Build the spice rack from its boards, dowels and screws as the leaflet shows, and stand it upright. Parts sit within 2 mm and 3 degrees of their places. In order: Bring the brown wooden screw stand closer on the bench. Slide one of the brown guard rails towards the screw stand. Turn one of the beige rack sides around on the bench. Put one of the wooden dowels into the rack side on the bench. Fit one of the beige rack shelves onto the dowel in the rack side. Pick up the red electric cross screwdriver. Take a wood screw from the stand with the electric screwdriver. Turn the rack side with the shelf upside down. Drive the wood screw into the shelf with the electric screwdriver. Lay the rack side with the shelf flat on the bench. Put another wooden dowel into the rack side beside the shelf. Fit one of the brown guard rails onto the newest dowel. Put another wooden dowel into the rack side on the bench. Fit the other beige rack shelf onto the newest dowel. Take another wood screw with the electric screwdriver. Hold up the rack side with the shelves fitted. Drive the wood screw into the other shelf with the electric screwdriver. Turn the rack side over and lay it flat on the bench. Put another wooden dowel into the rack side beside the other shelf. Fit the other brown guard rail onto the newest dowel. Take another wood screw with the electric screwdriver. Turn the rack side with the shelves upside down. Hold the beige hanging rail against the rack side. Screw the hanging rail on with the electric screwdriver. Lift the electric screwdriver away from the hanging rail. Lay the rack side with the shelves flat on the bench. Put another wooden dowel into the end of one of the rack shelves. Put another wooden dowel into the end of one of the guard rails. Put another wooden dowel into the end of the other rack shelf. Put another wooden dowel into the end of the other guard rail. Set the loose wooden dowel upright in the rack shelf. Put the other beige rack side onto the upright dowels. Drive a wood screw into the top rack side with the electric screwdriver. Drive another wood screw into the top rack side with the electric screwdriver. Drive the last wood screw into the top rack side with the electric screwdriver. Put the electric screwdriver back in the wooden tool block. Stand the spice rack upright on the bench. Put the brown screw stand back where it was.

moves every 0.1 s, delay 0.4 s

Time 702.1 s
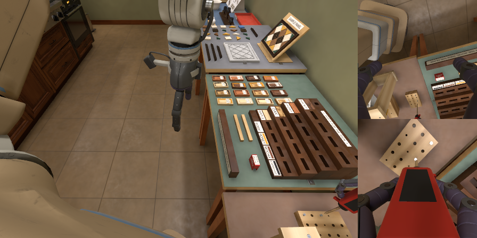C549 R630643290498600501437498578035t500473645i500524646e617545243 L505583330500600499527501596100t500559646i500442646e451507332

R499505498
R499506498
R499504498
R499502499
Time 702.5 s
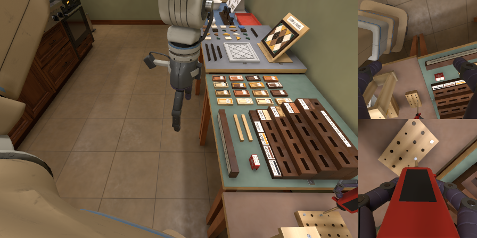C549 R630643291499600501437498578035t500473645i500524646e617545243 L505583330500600499527501596100t500559646i500442646e451507332

R498502499
R498502498
R498503498
hold
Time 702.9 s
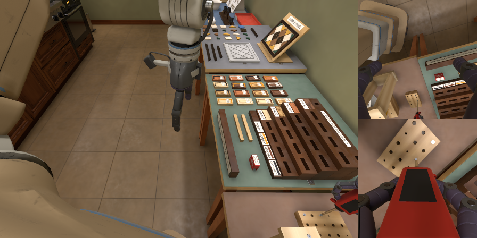C549 R630646290499600501437498578035t500473645i500524646e616547244 L505584330500600499527501596100t500559646i500442646e451507332

hold
hold
hold
hold
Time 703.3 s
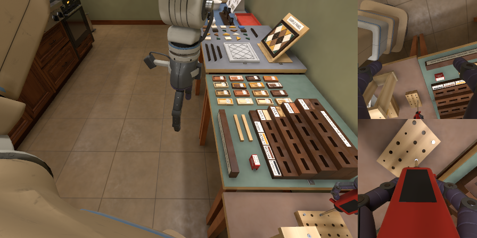C549 R631647291499600501437498578035t500473645i500524646e616548244 L505584330500600499527501596100t500559646i500442646e452508332

R499493498
R499484498
R499474499
R498468499
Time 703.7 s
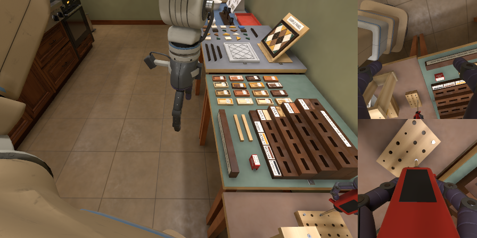C549 R630647291499600501437499578035t500473645i500524646e616548244 L505584330500600499527501596100t500559646i500442646e452507332

R498471498
R498479498
R499489498
hold
